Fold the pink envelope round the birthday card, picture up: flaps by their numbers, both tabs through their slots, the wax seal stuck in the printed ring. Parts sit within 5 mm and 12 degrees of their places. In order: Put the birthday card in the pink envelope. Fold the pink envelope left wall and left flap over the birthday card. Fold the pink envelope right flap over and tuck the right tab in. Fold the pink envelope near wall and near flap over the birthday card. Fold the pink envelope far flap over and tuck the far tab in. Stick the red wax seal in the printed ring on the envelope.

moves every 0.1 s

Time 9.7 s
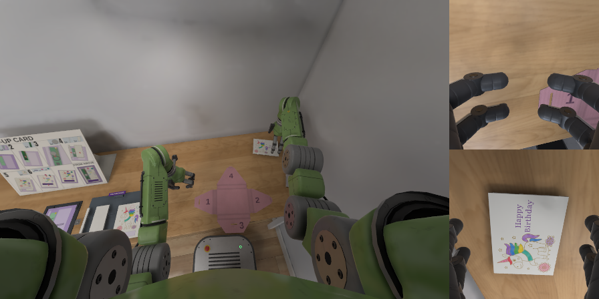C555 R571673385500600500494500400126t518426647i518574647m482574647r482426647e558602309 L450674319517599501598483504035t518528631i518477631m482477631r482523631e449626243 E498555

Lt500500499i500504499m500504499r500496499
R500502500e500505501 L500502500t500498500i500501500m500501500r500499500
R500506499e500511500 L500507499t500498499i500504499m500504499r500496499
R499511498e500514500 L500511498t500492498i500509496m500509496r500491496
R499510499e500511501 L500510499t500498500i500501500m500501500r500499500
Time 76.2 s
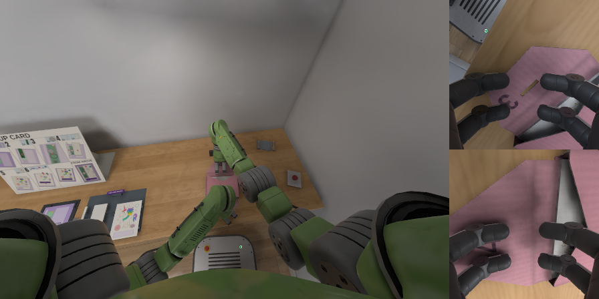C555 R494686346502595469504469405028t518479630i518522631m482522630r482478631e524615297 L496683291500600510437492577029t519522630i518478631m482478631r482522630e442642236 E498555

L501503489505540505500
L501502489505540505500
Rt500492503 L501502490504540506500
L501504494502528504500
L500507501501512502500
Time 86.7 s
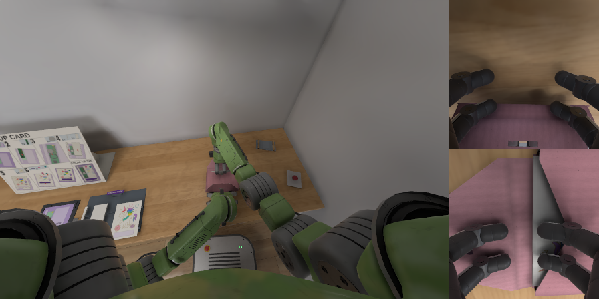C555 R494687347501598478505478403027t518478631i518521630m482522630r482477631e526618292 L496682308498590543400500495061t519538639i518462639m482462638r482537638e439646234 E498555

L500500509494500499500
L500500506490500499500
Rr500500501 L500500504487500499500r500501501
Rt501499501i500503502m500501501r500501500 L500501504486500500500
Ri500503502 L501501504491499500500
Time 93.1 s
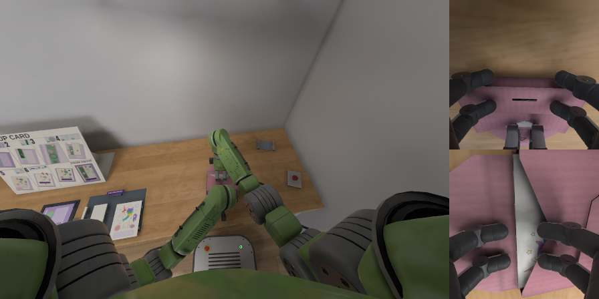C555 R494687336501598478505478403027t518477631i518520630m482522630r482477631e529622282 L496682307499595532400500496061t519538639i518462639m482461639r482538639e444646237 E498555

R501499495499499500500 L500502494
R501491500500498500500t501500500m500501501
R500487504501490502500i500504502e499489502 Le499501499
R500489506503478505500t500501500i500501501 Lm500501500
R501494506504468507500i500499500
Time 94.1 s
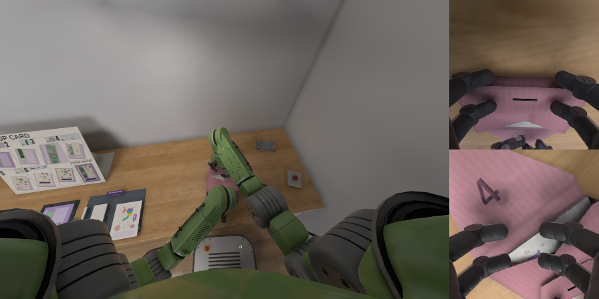C555 R495682341501600491584494446029t518478630i518522631m482522631r482478631e530617279 L496682306499595532400500496061t519538639i518462639m482461639r482538639e443646237 E498555

R501505507507457503500 Lm500501500
R501509509507457502500 Lr500501500
R500508507506467501500
R500504503504484501500
Lm500501500
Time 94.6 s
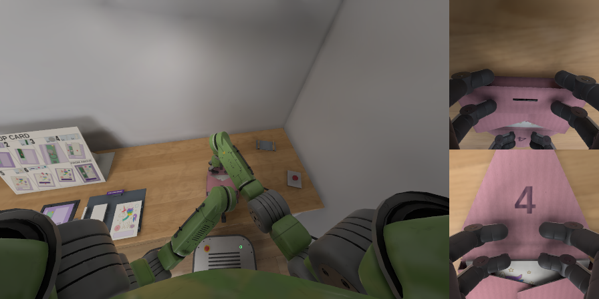C555 R495686345500600502600500505029t518478630i518522631m482522631r482478631e531619276 L496682306499595532400500496061t519538639i518462639m482462639r482538638e443646236 E498555

Lr500501501
hold
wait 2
R500499498
hold
hold
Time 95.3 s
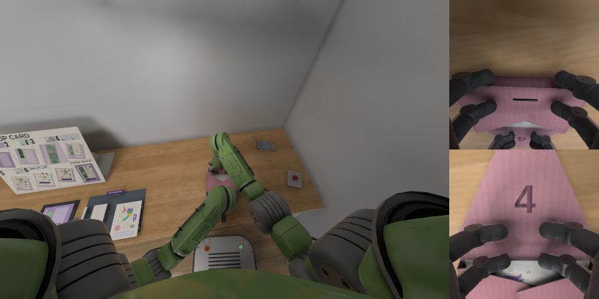C555 R495685345500600502600500505029t518478630i518522631m482522631r482478631e532619276 L496682306499595532400500496061t519538639i518462639m482462639r482538638e443646237 E498555

hold
R502503499500501500500 Lm500502500
R504506499500502500500
R503506499
R501505499 Lr500500501
R500503499 L500501500500500500500
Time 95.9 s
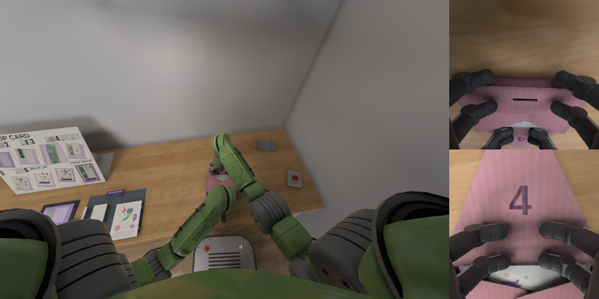C555 R496688345500600502600500503029t518478630i518522631m482522631r482478631e532620275 L496682306499595532400500496061t519538639i518462639m482463638r482538638e443646237 E498555

L500501502501500500500
L500501503502501500500m500500501
L500501504r500500501
L500501503501501500500
L500501502500501500500m500499500
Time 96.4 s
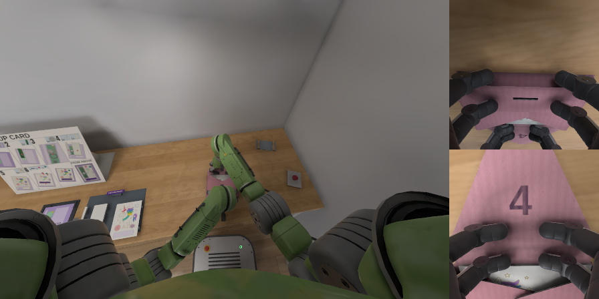C555 R496688345500600502600500503029t518478630i518522631m482522631r482478631e532620276 L496682308499594534400500497061t519538639i518462639m482463639r482538639e444647237 E498555

R500500498 L500502501496501499500
R500498498 L500502501492500499500
R501498497 L501502500493500500500m500498500
R501499496 L501503500
R499500496
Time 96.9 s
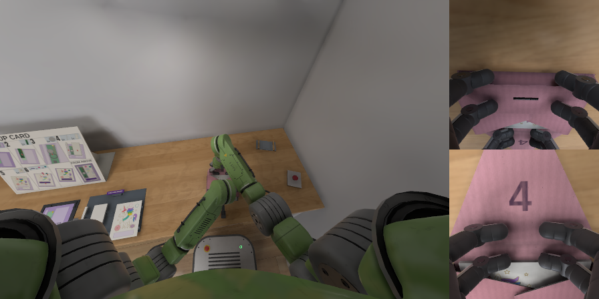C555 R496687344500600502600500503029t518478630i518522631m482522631r482478631e532620275 L497682309499596527400500497061t519538639i518462639m482463638r482539638e447647239 E498555

R498500496 L500503499
R498500495
R498500495 Lm500497501
Rm500499499
hold
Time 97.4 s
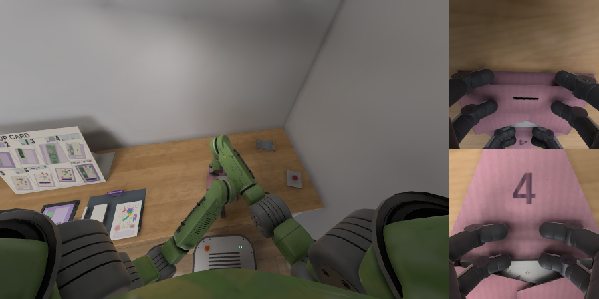C555 R495687342500600502600500503029t518478630i518522631m482522630r482478631e532620274 L497682309499596527400500497061t519538639i518462639m482463638r482538638e447647240 E498555

Rr500500499 Lr500499502
hold
R500499501500501500500 Lm500497501
R500496507500505500500 L500503500498501499500m500496501
R501492515500511500500m500500501r500500501 L500504501496501499500
R503494520499523500500 Lm500497501
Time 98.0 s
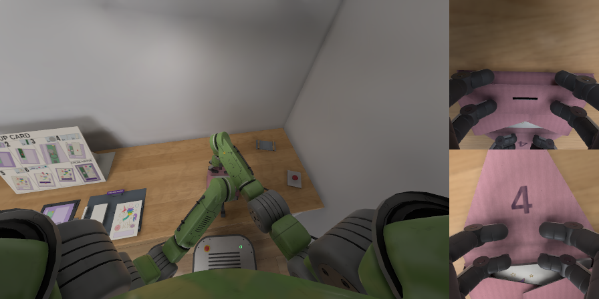C555 R495685347500600501600500491029t518478630i518522631m482522631r482478630e531619277 L496682309500597524400500498061t519538639i518462639m482462639r482538638e447647241 E498555

R505497523499536500500
R505499524498542500500
R505500523498544500500 Lr500500502
R504499523499545500500
R504499523499544499500e496493522
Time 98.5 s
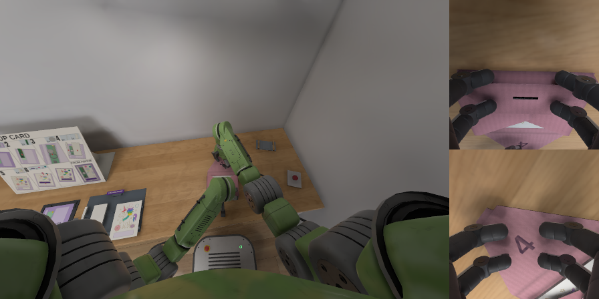C555 R497685359500600498563498422029t518478630i518522631m482522631r482478631e529618289 L496682309500597524400500498061t519538639i518462639m482462639r482538639e448646240 E498555

R505499523499543499500e496490523
R505500521499542499500
R504502518499535499500
R502504513500526499500 Lr500501502
R501507507500515499500
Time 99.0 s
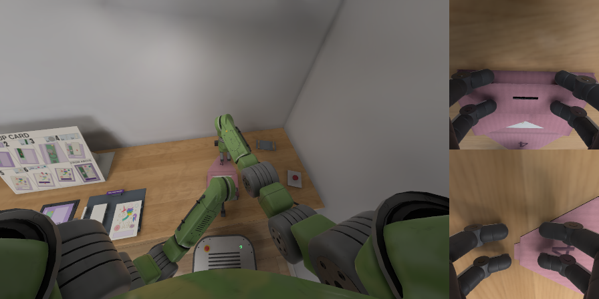C555 R499686368500600496506496400029t518478630i518522631m482522631r482478631e527614299 L497682309500597524400500498061t519538639i518462639m482462639r482538639e448646240 E498555

R501508502500507499500 Lm500498501
R501505500
hold
hold
R501500496496499500500
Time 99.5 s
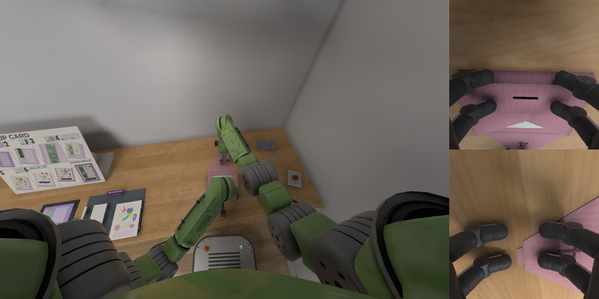C555 R499688369500600495502495400028t518478630i518522631m482521631r482478631e527614301 L497682309500597524400500498061t519538639i518462639m482462639r482538639e448646241 E498555

R501499493492499500500
R501499493494500500500r500499500
R501500494497500500500 Lm500499501
R501500495498500500500
R500500495497500500500
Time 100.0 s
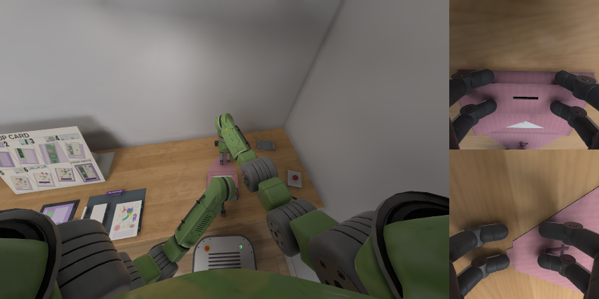C555 R499687366500599487502487401028t518478630i518522631m482522631r482476631e526611303 L497681309500597524400500498061t519538639i518462639m482462639r482538639e448646240 E498555

hold
Rr500503500
Rr500504500 Lr500501501
Rr500505500
Rr500506500
R500500498
R500499497501499500500r500507500 Lr500501502
R500499497503499500500r500507499
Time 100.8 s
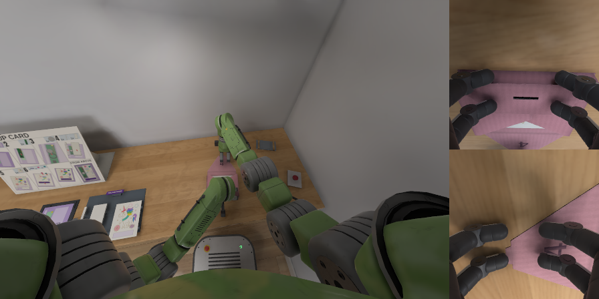C555 R499686365500599487503487401029t518478630i518522631m482522631r482475633e526611302 L497681309500597524400501498061t519538639i518462639m482462639r482538638e448646240 E498555

R500500497506500500500r500508498
R500502497511500500500r500509497
R500502497514500500500r500509496
R500501496511499500500
R500500496506499500500r500509495
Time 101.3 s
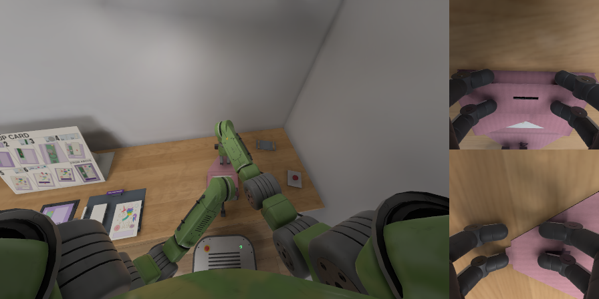C555 R499687365500600505502505400029t518478630i518522631m482522631r482475633e529619292 L497681309500597524400501498061t519538639i518462639m482462639r482538638e448646240 E498555

Rr500510495
R500500497501500500500
R500500496r500511494
Rr500512494
R500500496
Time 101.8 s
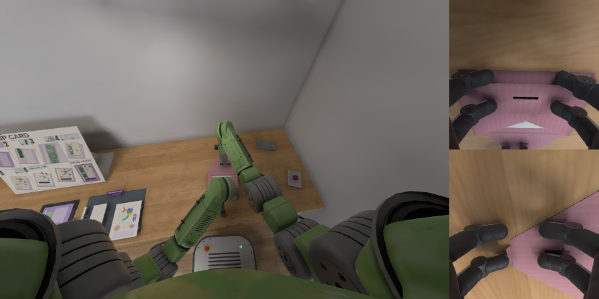C555 R499687365500600507502507400029t518478630i518522631m482522631r482477630e529620290 L497682309500597524400501498061t519538639i518462639m482462639r482538638e448646240 E498555

Rr500512494
Rr500503499
Rr500495503 Lm500498500
Rr500493504
Rr500494503
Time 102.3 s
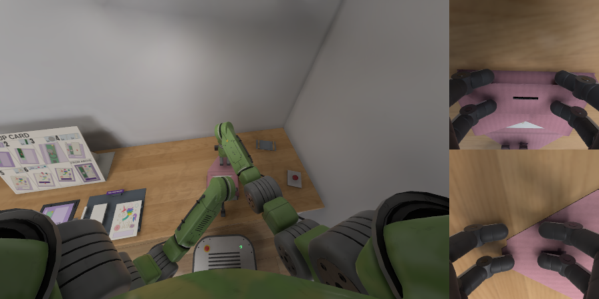C555 R499687364500600506502506400028t518478630i518522631m482521631r482481630e529620289 L497682309500597524400500498061t519538639i518462639m482462638r482538638e448646241 E498555

hold
R500500501m500501500 Lm500499501
hold
hold
hold
hold
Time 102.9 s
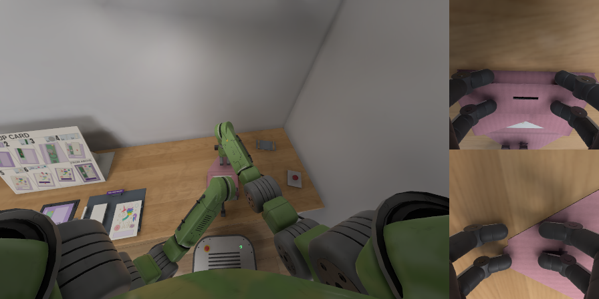C555 R499687365500600506502506400029t518478630i518522631m482522631r482479630e529620290 L497682309500597524400500498061t519538639i518462639m482462639r482538638e448646241 E498555

R500497503496500500500
R500495506493500500500
R500496509492500500500
R500500509493500500500
R500503505 Lr500502502
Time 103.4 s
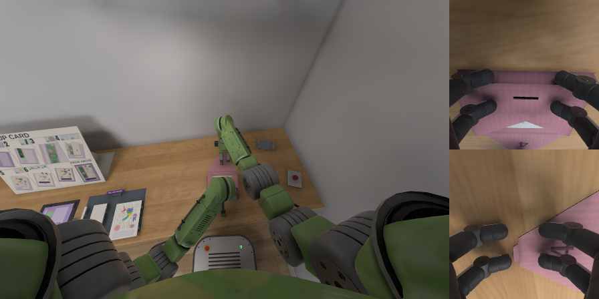C555 R499686368500600496502496400028t518478630i518522631m482522631r482478630e527614299 L497682309500597524400500498061t519538639i518462639m482462639r482538638e448646241 E498555

R501505499
R501504495
R500501494501500500500
R500500494
R500500495502500500500
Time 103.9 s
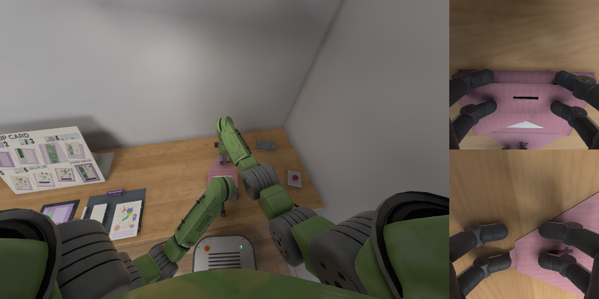C555 R499687366500600496502496400028t518478630i518522631m482522631r482478631e527615298 L497682309500597524400500498061t519538639i518462639m482462639r482538638e448646240 E498555

R500500496503500500500
R500499497503500500500
R500499497503500500500
R500500497503499500500
R501500498503499500500r500503500
